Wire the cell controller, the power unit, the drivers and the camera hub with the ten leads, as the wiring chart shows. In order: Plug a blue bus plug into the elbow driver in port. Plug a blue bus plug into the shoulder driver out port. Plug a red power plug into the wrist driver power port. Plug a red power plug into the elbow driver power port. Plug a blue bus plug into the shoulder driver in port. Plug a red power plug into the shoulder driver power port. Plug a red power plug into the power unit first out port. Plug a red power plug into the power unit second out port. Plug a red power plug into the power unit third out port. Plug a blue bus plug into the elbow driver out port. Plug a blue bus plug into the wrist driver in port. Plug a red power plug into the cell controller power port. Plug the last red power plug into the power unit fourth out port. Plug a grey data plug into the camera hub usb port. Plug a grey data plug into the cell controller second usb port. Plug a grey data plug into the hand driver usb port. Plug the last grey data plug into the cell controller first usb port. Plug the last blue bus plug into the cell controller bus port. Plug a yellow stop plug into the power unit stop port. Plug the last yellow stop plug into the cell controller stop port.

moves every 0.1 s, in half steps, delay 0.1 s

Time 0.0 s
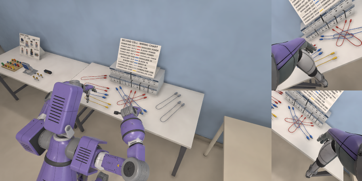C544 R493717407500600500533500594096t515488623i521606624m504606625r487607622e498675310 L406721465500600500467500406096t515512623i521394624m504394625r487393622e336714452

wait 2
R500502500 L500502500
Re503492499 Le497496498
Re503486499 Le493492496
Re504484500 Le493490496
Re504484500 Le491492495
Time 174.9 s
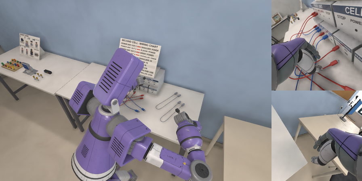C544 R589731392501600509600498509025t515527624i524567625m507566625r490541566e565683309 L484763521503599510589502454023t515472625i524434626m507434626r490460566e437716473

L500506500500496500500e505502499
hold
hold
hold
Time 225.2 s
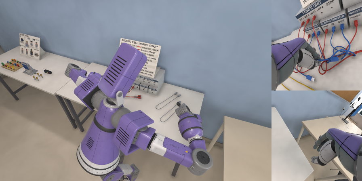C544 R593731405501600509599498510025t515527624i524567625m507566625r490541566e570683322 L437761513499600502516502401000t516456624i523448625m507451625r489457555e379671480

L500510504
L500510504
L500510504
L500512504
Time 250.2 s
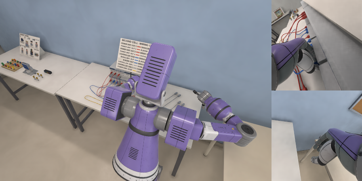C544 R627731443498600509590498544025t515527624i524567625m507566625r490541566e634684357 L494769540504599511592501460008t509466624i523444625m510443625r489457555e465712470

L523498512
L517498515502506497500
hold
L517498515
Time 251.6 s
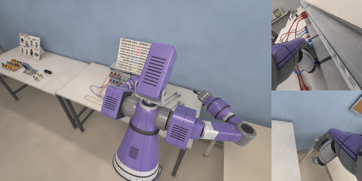C544 R628731443498600509590498544025t515527624i524567625m507566625r490541566e635684357 L494769539506599512591500458008t511466624i524443625m510442625r489457555e462713469

L500500493
L500500500500500500500t506467485m495517492
hold
hold
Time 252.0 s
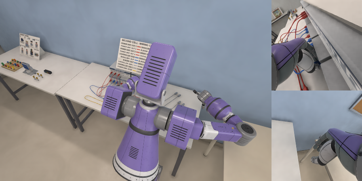C544 R628731443498600509590498544025t515527624i524567625m507566625r490541566e635684357 L494769539506599512591500458008t511466624i524443625m509441626r489457555e462713469

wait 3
Lt505473489i497514495m497514494
Lt501489497i499505498m499505498
Lt500501500i500499500m501500500
Lt500501500m501499500
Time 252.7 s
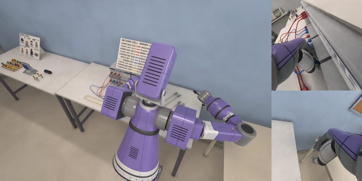C544 R628731443498600509590498544025t515527624i524567625m507566625r490541566e635684357 L494769539506599512591500458011t511467624i523442625m508441626r489457555e461713469

Lt500501500i500498500m500498500
Lt500501500i500498500m500498500
Lt500504499i500495499m500495499r500501501
Lt502504500i500495500m499495499r500502505
Lt503502500i500497500r501503506
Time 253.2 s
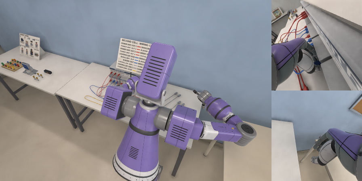C544 R628731443498600509590498544025t515527624i524567625m507566625r490541566e635684357 L494769539506599512591500458017t511470624i524438625m508438625r489457556e461713469

Lt503500500m499496500r501503507
Lt502499500m499497500r500501505
L496502495m499497501r500500504
L494502490m499497501
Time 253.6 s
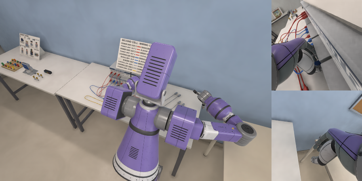C544 R628731443498600509590498544025t515527624i524567625m507566625r490541566e635684357 L494769539506599512591500458020t514471624i524436625m507436624r490460564e461713469

L496504491t501500500
L499502497m499498501r500500501
L500502500
hold
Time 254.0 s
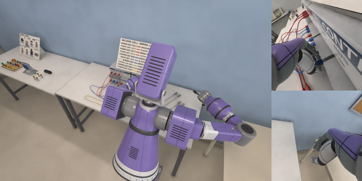C544 R628731443498600509590498544025t515527624i524567625m507566625r490541566e635684357 L493769538506599512591500458021t515471624i524436625m505434625r490460566e460714468

hold
Lm500500501
Lm501501500
L502502501
Lm501501500
Lm501501500
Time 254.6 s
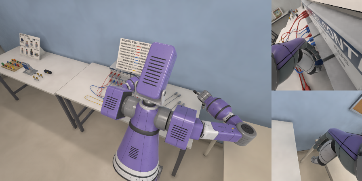C544 R628731443498600509590498544025t515527624i524567625m507566625r490541566e635684357 L493769538505599512591500458020t515471624i524436625m506435626r490460566e460714468

Lm501501500
Lm501501500
Lt500496500i500505500m500505500
Lm500505500
Lt500496500i500505500m500506500
Lt500496500i500504500m500501500
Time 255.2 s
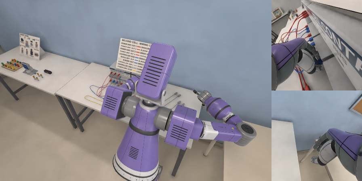C544 R628731443498600509590498544025t515527624i524567625m507566625r490541566e635684357 L493770538506599512591500458013t515468624i524440625m506439626r490460566e460714468

Lt501494498i500503499m500503498
Lt501486495i499506497m499507496r500500497
Lt502479492i498510496m499511495
Lr500500497
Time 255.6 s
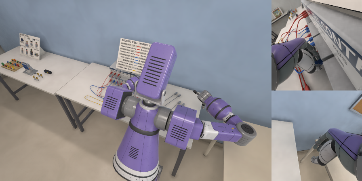C544 R628731443498600509590498544025t515527624i524567625m507566625r490541566e635684357 L493770538506599512591500458010t515466624i524441625m506440625r490460564e460714468

Lr500500497
Lr500500497
hold
Lr500499497
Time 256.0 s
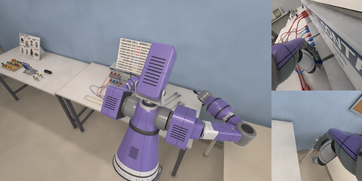C544 R628731443498600509590498544025t515527624i524567625m507566625r490541566e635684357 L493770538506599512591500458010t515466624i524442625m506441625r490460560e460714468

hold
hold
Lr500499498
L498498499
hold
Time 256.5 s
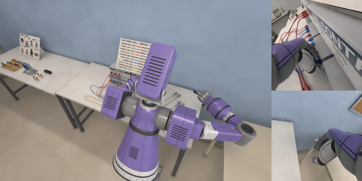C544 R628731443498600509590498544025t515527624i524567625m507566625r490541566e635684357 L493770538506599512591500458010t515466624i524442625m506441625r490458557e460714468

Lr500499499
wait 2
Lt503472488i497514495m499513494
Lt504470486i497515494m499515493
L502498501t504468485i497516493
L502498504
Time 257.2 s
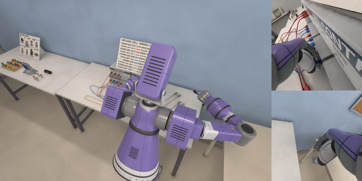C544 R628731443498600509590498544025t515527624i524567625m507566625r490541566e635684357 L493769538506599512591500458009t515466624i523442625m505441625r490457556e460714468

L505498508
L507498509
L508498510
L511498509
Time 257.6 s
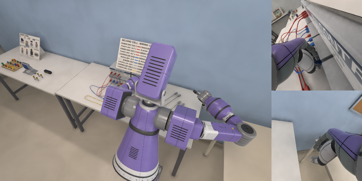C544 R628731443498600509590498544025t515527624i524567625m507566625r490541566e635684357 L493769538505599512591500458009t513466624i522442625m505441625r490457556e462714468

L513498510
L514498508t506469486m500516492
L515498506
hold
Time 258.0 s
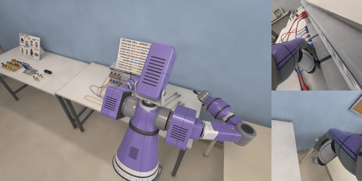C544 R628731443498600509590498544025t515527624i524567625m507566625r490541566e635684357 L494769539505599512591500459009t514465623i522442625m505441625r490457556e463714469

L513498505501502498500
hold
L513498505
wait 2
L505498503
L497500501
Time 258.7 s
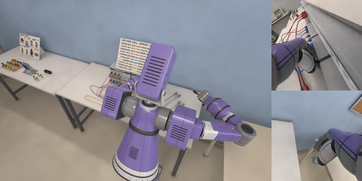C544 R628731443498600509590498544025t515527624i524567625m507566625r490541566e635684357 L494769539505599511591501458009t514465623i522441625m505441625r490457556e463714469

L496500500
L497500498
hold
hold
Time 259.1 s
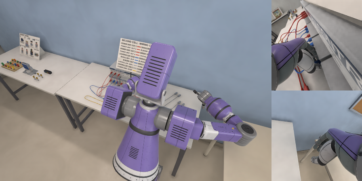C544 R628731443498600509590498544025t515527624i524567625m507566625r490541566e635684357 L494769538506599512591500458009t515465624i522441625m505441625r490457556e461714468

Lt502476490i499513495m500512494
Lt501492498i500505499m500504499
Lt500501500i500499500m500499500
Lt500501500i499498500
Lt500501500i499498500m500498500
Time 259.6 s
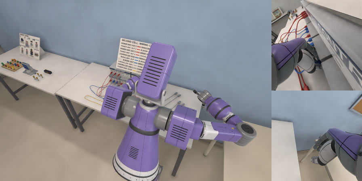C544 R628731443498600509590498544025t515527624i524567625m507566625r490541566e635684357 L494769538506599512591500458012t515468624i523440626m505440626r490457556e461714468

Lt500501500i499497500m500498500
Lt500505500i500494500m500494500r500501501
Lt500506500r500501505
Lt500504500i501496500m501494500
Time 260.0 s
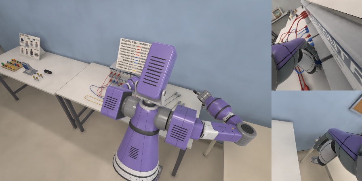C544 R628731443498600509590498544025t515527624i524567625m507566625r490541566e635684357 L493769538506599512591500458019t515471624i522436625m505438625r490458557e461714468

Lm501494500r500501505
L498498499r500501505
L493486491500506500500m501494501
L486474480500514500500r500501503
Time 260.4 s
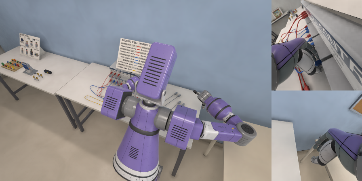C544 R628731443498600509590498544025t515527624i524567625m507566625r490541566e635684357 L493769538505599512591500457026t515474624i523433625m506433625r490459564e459714468

L483466474500526500500m500500501
L479466473497534501500m500502500
L478470475497538501500m500503500
L478476478500538500500e429474486
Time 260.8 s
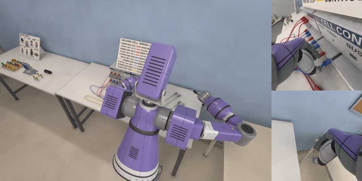C544 R628731443498600509590498544025t515527624i524567625m507566625r490541566e634684357 L489762533507599510580501440026t515474624i523433625m507432625r490460566e445712465

L476480481500538500500
L477482484499538502500
L476488486499538502500
L478492487498538499500
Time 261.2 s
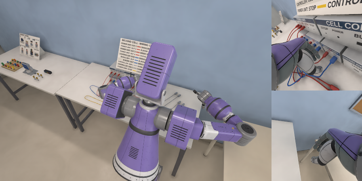C544 R628731443498600509590498544025t515527624i524567625m507566625r490541566e634684357 L485758529509599508560501420025t515474624i523433625m507433625r490460566e431706461

L478494489498538499500
L479496492500538500500
L481498493500536500500
L481500493500536500500
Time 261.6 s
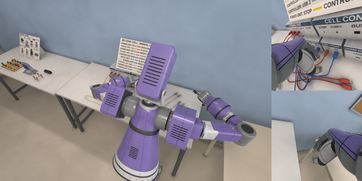C544 R628731443498600509590498544025t515527624i524567625m507566625r490541566e634684357 L480757526510599505536501407025t515474624i523433625m507433625r490460566e421700457

L482502494500538500500
L485504498500538500500
L488506497500536500500
L489506498502536501500
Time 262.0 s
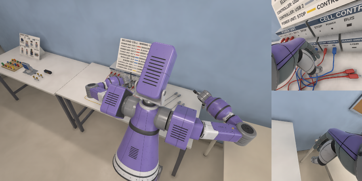C544 R628731443498600509590498544025t515527624i524567625m507566625r490541566e634684357 L477757525511599502509501400025t515474624i523433625m507433625r490460566e415694453

L493504500502530501500
L496504500500522500500
L498504499
hold
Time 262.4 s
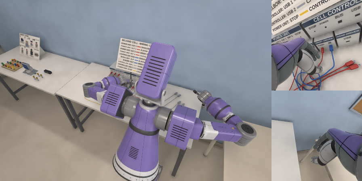C544 R628731443498600509590498544025t515527624i524567625m507566625r490541566e634684357 L476758525510599501489502401025t515474624i523433625m507433625r490460566e413692452

hold
hold
B500498500
B500491500
B500483501
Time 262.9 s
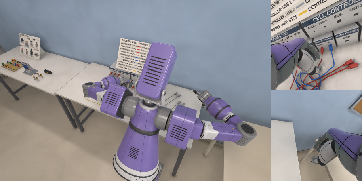C544 R628731443498600509590498544025t515527624i524567625m507566625r490541566e636684357 L476759525511599501489502401025t515474624i523433625m507433625r490460566e414692451

B500476501
B500474501
B500477501
B499483501
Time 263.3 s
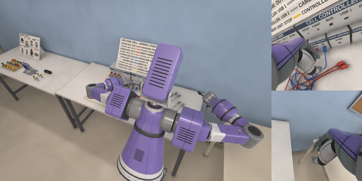C544 R637731439498600509590498544025t515527624i524567625m507566625r490541566e645684353 L485758520510599501489502401025t515474624i523433625m507433625r490460566e423692447

hold
hold
hold
hold
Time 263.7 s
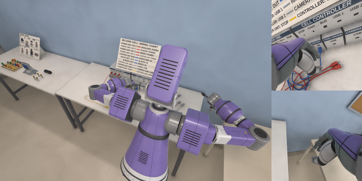C544 R639731438498600509590498544025t515527624i524567625m507566625r490541566e646684352 L487758519511599501489502401025t515474624i523433625m507433625r490460566e424692446

hold
hold
hold
hold
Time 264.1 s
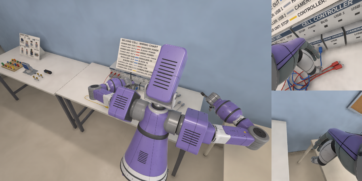C544 R639731438498600509590498544025t515527624i524567625m507566625r490541566e646684352 L487758519511599501489502401025t515474624i523433625m507433625r490460566e424692446

L512506500502514501500t500498500i500501500m500501500
L526510499502528504500t500493499i500503499m500504499r500500499
L532512498502532504500t500498500i500501500m500501500r500500501
L531510500502532504500t500494499i500503499m500503499r500500499
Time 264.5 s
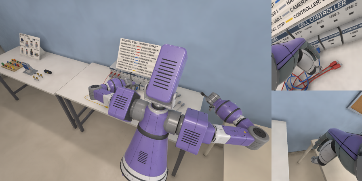C544 R639731438498600509590498544025t515527624i524567625m507566625r490541566e646684352 L490760519509600500477503403020t515470624i523435625m507435625r490460565e425693447

L529510499501534503500t500502500i501499500m500499500r500500501
L532512498501534503500
L532512498503534502500i500499501
L530512497503534502500t500502501
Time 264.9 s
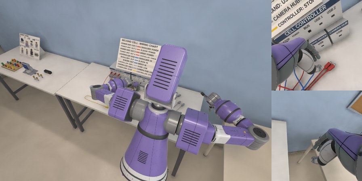C544 R639731438498600509590498544025t515527624i524567625m507566625r490541566e646684352 L497762518507600500454503411021t515470624i524435625m507435625r490460566e428695449

L529512499502534504500
L531512500502532504500
L531512500502532504500
L532510498502534504500
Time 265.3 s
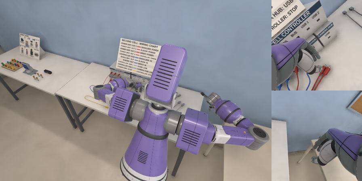C544 R639731438498600509590498544025t515527624i524567625m507566625r490541566e646684352 L503765518504600500433503426022t515472625i523435626m507435625r490460566e433698452

L530512497502534504500
L527514498502532504500
L517530499
L504546500500506500500
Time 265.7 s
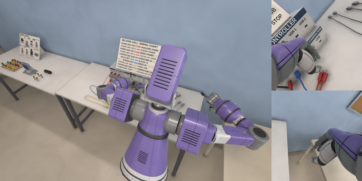C544 R639731438498600509590498544025t515527624i524567625m507566625r490541566e646684352 L509768518501600501418502443022t515472625i523435626m507435625r490460566e438701454

L498542499
L500524500
L500510500
L499504497
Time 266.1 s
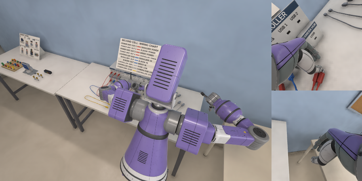C544 R639731438498600509590498544025t515527624i524567625m507566625r490541566e646684352 L509775518502600501417502444022t515472625i523435626m507435625r490460566e439703454

L496500488
L492500479
L489500475
L488500474e479484492
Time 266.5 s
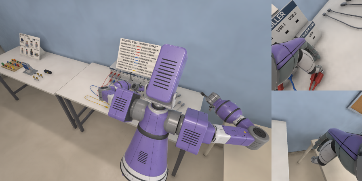C544 R639731438498600509590498544025t515527624i524567625m507566625r490541566e646684352 L508775515502600501417502444022t515472625i523435626m507435625r490460566e436702453

L485500475
L483496478
L489476487
L495456497500498500500
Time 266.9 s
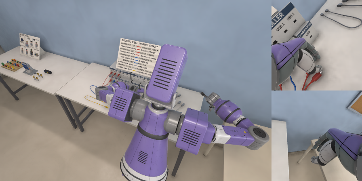C544 R639731438498600509590498544025t515527624i524567625m507566625r490541566e646684352 L505775510502600501417502444022t515472625i523435626m507435625r490460566e432699451

L491464504498486499500
L480484509498474496500
L478494513498468496500
L476494513498466496500
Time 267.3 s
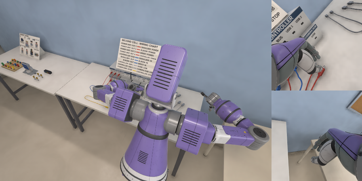C544 R639731438498600509590498544025t515527624i524567625m507566625r490541566e646684352 L502768511503600501425503434022t515472625i523435626m507435625r490460566e429696449

L477494512498466496500
L477494512498466496500
L476494513498466496500
L476494513498466496500
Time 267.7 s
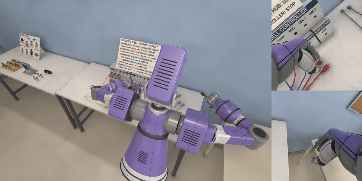C544 R639731438498600509590498544025t515527624i524567625m507566625r490541566e646684352 L497767514506600500444503417022t515472625i523435626m507435625r490460566e427695447

L477494512498466496500
L477494512499466497500
L477494512499466497500
L477496512498468496500
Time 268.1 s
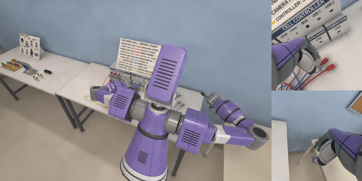C544 R639731438498600509590498544025t515527624i524567625m507566625r490541566e646684352 L492766516509600501467503406022t515472625i523435626m507435625r490460566e426695446

L478494513498466496500
L479494511498468496500
L487496506498482499500
L493500503500494500500
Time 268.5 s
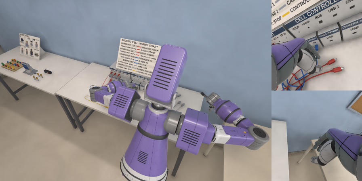C544 R639731438498600509590498544025t515527624i524567625m507566625r490541566e646684352 L488765519511599501490502401022t515472625i523435626m507435625r490460566e425696445

hold
hold
L531512500500502500500
L557528499500504500500
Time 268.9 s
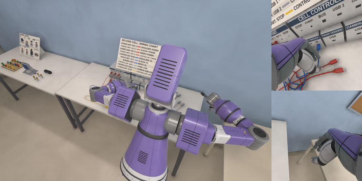C544 R639731438498600509590498544025t515527624i524567625m507566625r490541566e646684352 L487765519511599501491502400022t515472625i523435626m507435625r490460566e427698446

L554548499e539542516
L538560499
L520544498
hold
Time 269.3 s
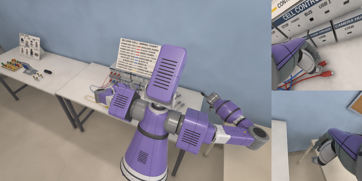C544 R639731438498600509590498544025t515527624i524567625m507566625r490541566e646684352 L498775519511599501489502401022t515472625i523435626m507435625r490460566e434706448

hold
hold
hold
Lt500494500i500506500m500504501
hold
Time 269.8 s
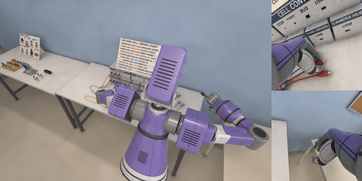C544 R639731438498600509590498544025t515527624i524567625m507566625r490541566e646684352 L498776519511599501489502401021t515471625i523436626m507435625r490460566e434706448

Lt500494500i500506500m500505500
Lt500494500i500505500m500506500
Lt500499500i500502500m500506500
Lt500495498i500503498m500501499
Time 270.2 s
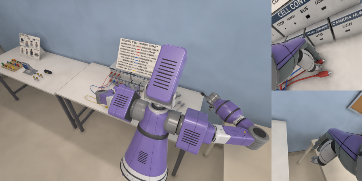C544 R639731438498600509590498544025t515527624i524567625m507566625r490541566e646684352 L498775519511599501489503401010t515466625i524441626m507441626r490460566e434706448

Lt501487495i499507497m499504497r500500498
Lt502480492i498509496m499506496r500500497
Lt502479492i498510496m499508496
Lt503479492i498511496m499509496r500500497
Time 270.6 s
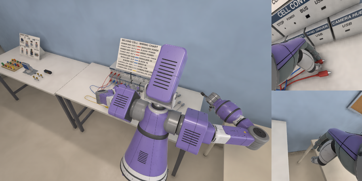C544 R639731438498600509590498544025t515527624i524567625m507566625r490541566e646684352 L498776519511599501489502401008t515464624i523442625m506441625r490460564e434706448

Lr500500497
hold
Lr500500497
hold
Lr500499497
